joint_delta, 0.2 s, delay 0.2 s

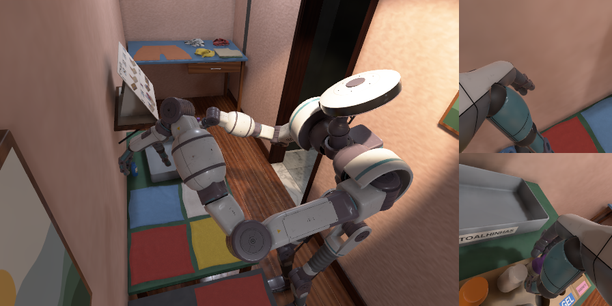R joints 5 44 33 109 27 -80 36, 499 -715 65, 0 0 -100, 69 -73 0, 41, tips 21 27 153, 30 88 155, 6 88 155. L joints 101 9 -53 89 41 -108 56, 784 -101 446, 0 0 -100, -100 0 0, 119, tips 22 14 152, 30 -130 154, 6 -130 154. Torso joints 496. Base. Camera 758 682 1110, -26 -74 -62, -96 28 7

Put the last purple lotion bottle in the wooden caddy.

R501503503504503493500504t500499500i500503500m500503500
